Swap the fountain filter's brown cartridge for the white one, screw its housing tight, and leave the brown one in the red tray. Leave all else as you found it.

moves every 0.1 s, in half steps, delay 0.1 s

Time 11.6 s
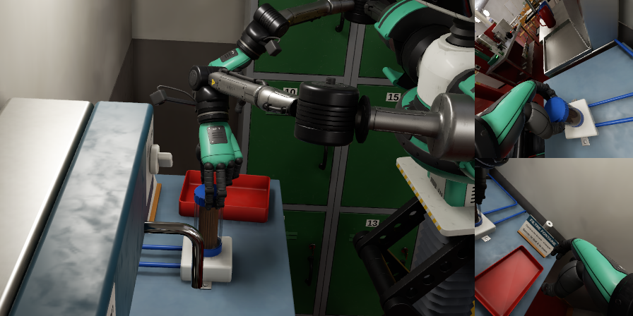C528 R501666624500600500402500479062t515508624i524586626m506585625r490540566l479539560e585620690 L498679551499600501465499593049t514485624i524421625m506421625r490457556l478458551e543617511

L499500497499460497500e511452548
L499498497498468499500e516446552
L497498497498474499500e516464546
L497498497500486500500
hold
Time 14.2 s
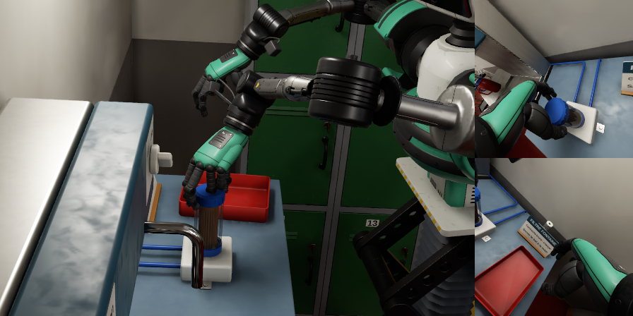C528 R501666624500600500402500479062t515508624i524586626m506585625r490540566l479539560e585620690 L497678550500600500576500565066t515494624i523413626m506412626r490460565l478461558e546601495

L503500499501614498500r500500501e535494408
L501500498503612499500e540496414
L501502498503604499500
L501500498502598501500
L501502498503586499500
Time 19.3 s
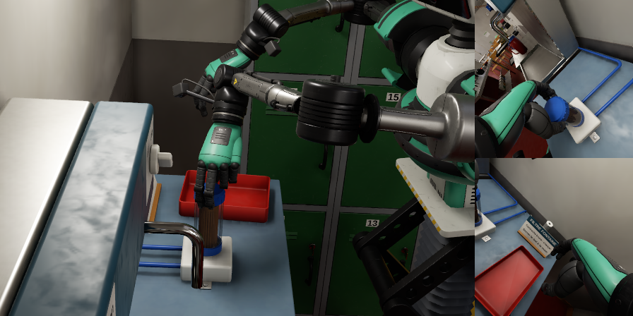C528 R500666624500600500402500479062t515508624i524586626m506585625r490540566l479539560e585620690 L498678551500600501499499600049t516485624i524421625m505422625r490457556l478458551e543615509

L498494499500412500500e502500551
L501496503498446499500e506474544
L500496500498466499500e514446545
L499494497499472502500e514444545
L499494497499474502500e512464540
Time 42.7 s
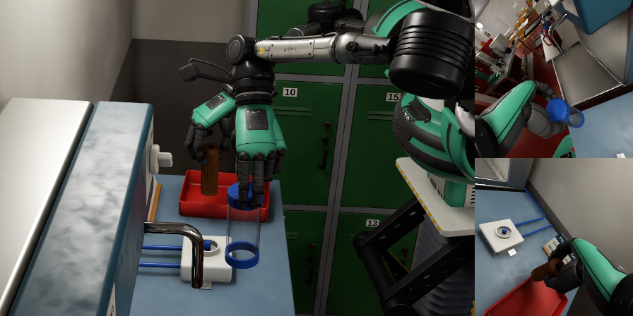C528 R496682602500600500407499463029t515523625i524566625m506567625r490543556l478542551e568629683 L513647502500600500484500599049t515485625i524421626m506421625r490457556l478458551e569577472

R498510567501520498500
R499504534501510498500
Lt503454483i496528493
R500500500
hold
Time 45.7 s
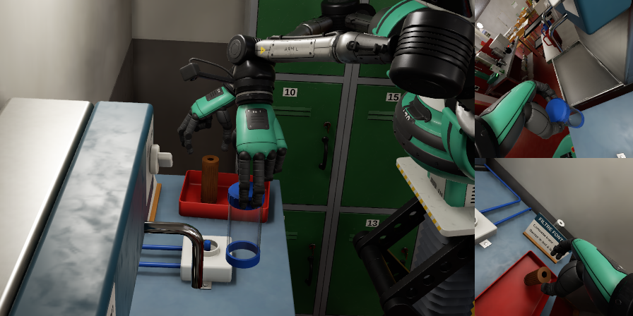C528 R490682612500600500401500486063t515508625i524585625m506585625r490541561l479540557e568629683 L513647502500600500484500599049t514485624i524421626m506421625r490457556l478458551e569577472

R399494474501532498500r500499503l500500502 Lt506454482
R389504473502534501500r500500502
R389506473502536501500
R391504473501536503500r500501501
R393504472501534503500r500501501
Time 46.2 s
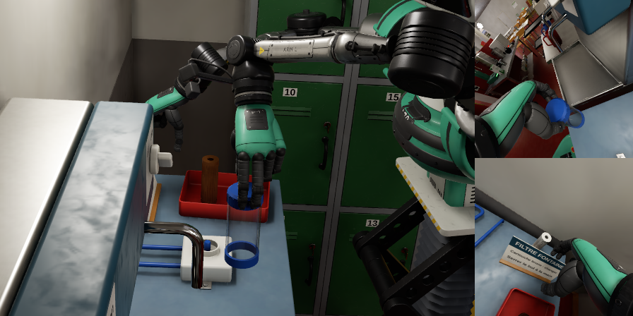C528 R465682606501600500401501513063t515508625i524585625m506585625r490539565l478539559e550634668 L513647502500600500484500599049t515485624i524421626m506421625r490457556l478458551e569577472

R403504475501530503500
R414506479501522503500
R432506483501512503500
R451506488
R474504495
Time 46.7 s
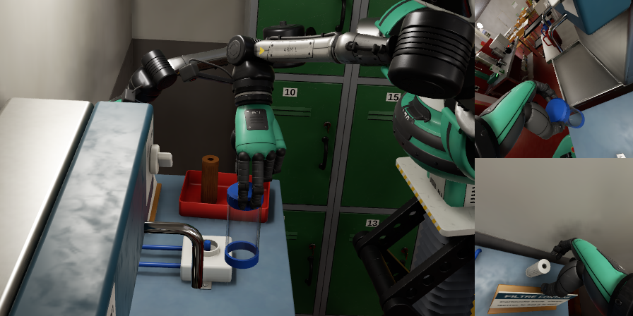C528 R442683600502600500406502533063t515508625i524585625m506585625r490540566l478539559e535635644 L513647502500600500484500599049t515485624i524421626m506421625r490457556l478458551e569577472

hold
R499500502
hold
R499504502t500501500i500497500m500497500
R497522503t500504500i500495500m500495500
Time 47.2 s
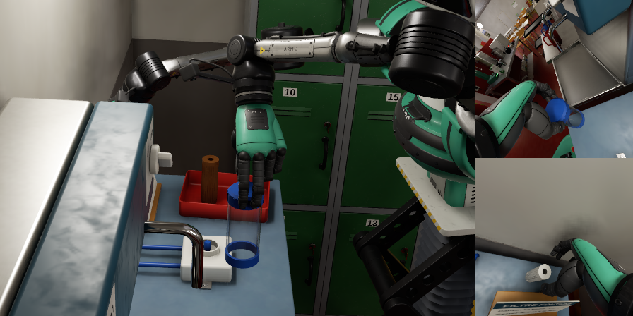C528 R440683600501600500405500533062t515508625i524585625m506585625r490540566l478539559e534635641 L513647502500600500484500599049t515485624i524421626m506421625r490457556l478458551e569577472

R494544504i500495500m500495500
R494556504i500495500m500495500
R497556503499500502500t500503500i500495500m500495500
R499546502t500504500i500495500m500495500
R502532501i500495500m500495500
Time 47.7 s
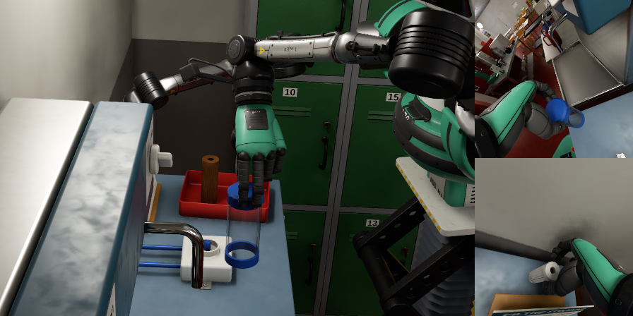C528 R439696601500600500405500533050t515512625i524577625m506578625r490540566l478539559e534639639 L513647502500600500484500599049t515485624i524421626m506421625r490457556l478458551e569577472

R503514499t500504500i500495500m500495500
R502504501t499505500i500495500m500495500
Ri500495500m500495500
Rt500505500i500495500m500495500
Rt500506500i500495500m500495500
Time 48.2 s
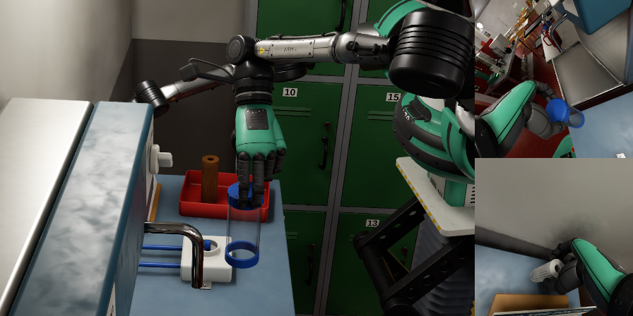C528 R439699601500600500405500533036t515518625i524570625m506570625r490540566l478539559e535640638 L513647502500600500484500599049t515485624i524421626m506421625r490457556l478458551e569577472

Rt500506500i500495500m500495500
Rt500501500i500494500m500495500
Rt500505499i499498499m500498499
R500500500t501513497i499496499m500496498r500500498l501500498
Rt502521495i499495498m500494497r500500497
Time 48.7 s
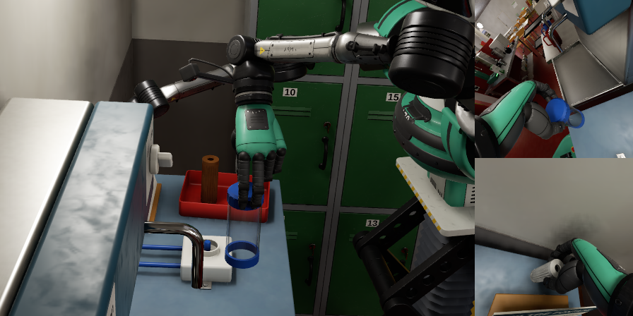C528 R439699601500600500405500533030t515520625i524565626m506566626r490540566l478539559e535640638 L513647502500600500484500599049t515485624i524421626m506421625r490457556l478458551e569577472

Ri499492498m500492497l501500497
Rt501519495i499490497m500490496r500500497
R500496500r500500497l500500498
R500478500l500500498 Lt504454483i496528492
R500454500r500500497l500500498
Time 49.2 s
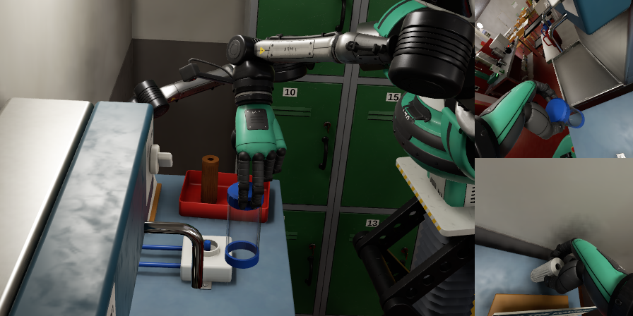C528 R439697601500600500405500533028t515523624i525565625m506566625r490540561l479540555e534640639 L513647502500600500484500599049t515485624i524421626m506421625r490457556l478458551e569577472

R500432500
R500416500i498491498r500501497l500501498
R502408501
R502408501
R506410494r499501499l500501498
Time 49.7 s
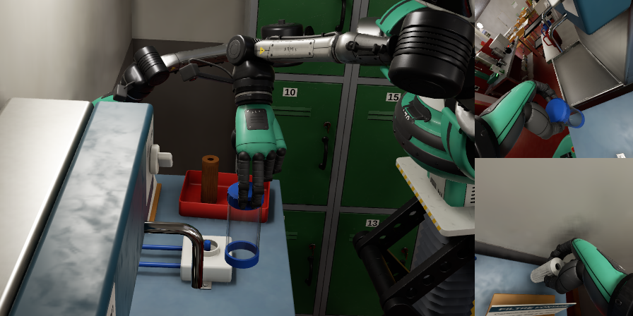C528 R439676601500600500406500533028t515523624i524565626m506566625r490541557l479541553e533631641 L513647502500600500484500599049t514485624i524422625m506421625r490457556l478458551e569577472

R516416484500494500500
R543444462500474500500
R571474442501454498500r500501499
R585492430501444498500
R586500426498444499500
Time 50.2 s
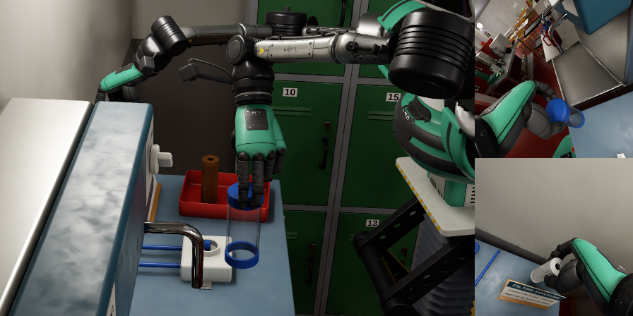C528 R452663589500600501400499505028t515523624i524565626m506566625r490542556l478541551e536628649 L513647502500600500484500599049t514485624i524422625m506421625r490457556l478458551e569577472

R585512425498446499500
R585520425499446497500
R585526425501446498500
R583532429501448498500
R583534429498448499500
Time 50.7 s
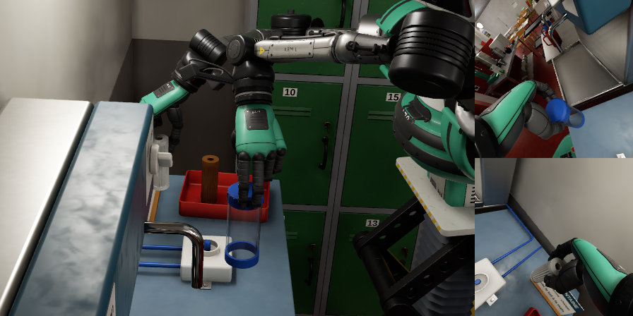C528 R475669570499600501410500457028t515523624i524565626m506566625r490542556l478541551e539632654 L513647502500600500484500599049t514485624i524422625m506421625r490457556l478458551e569577472

R584534427498448499500
R584534427499448497500
R578534431499450497500
R557536452498464499500
R533540471498480499500
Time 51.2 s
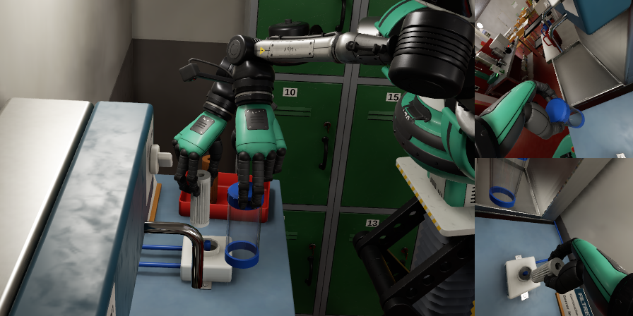C528 R494677553500600501435500424028t515523624i524565626m506566625r490542556l478541551e538636651 L513647502500600500484500599049t514485624i524422625m506421625r490457556l478458551e569577472

R514526490498492499500
hold
hold
R500500500
hold
R499500497
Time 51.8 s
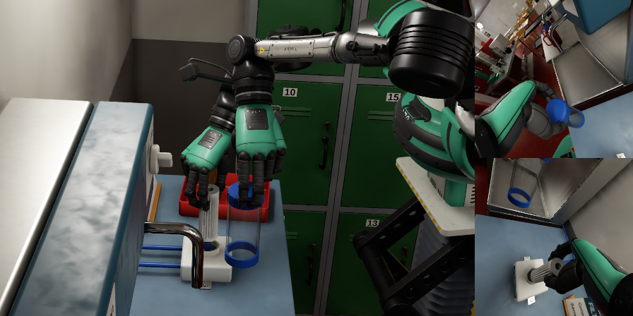C528 R497682551500600500440500420028t515523624i524565626m506566625r490542556l478541551e539638650 L513647502500600500484500599049t514485624i524422625m506421625r490457556l478458551e569577472

R499500496
R499504496
R501508498
R502510501
R502510501
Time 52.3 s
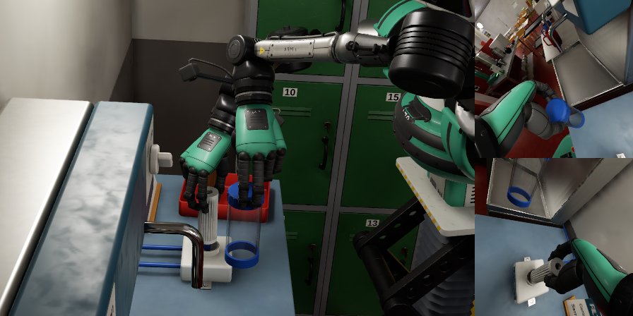C528 R496683550500600500440500420028t515523624i524565626m506566625r490542556l478541551e539639650 L513647502500600500484500599049t514485624i524422625m506421625r490457556l478458551e569577472

R500510500
R500510500
R500510500
R502512501
R502510501
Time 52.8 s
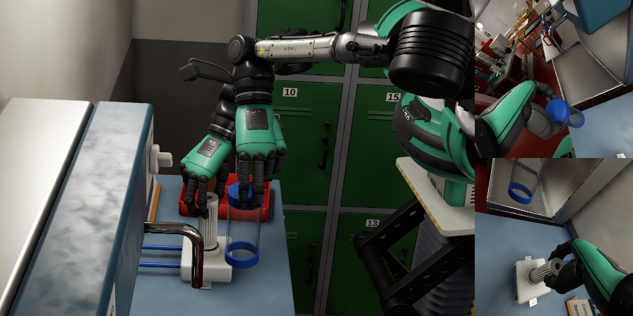C528 R496686550500600500440500420028t515523624i524565626m506566625r490542556l478541551e539640650 L513647502500600500484500599049t514485624i524422625m506421625r490457556l478458551e569577472

R500510500
R500510500
R501510498 Lt506454483
R500510500
R500510500
